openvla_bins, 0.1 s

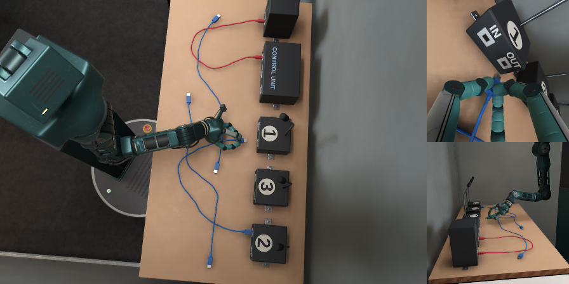R 97 -9 1470, 85 30 43, 3 79 -62, 5, tips 0 -16 151, 1 0 143, -14 8 151. Base. Camera 1487, 0 -21 -98

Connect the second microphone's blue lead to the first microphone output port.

136 129 127 129 129 128 0 128 128 128 128 128 128 128 128 128 128 128 128
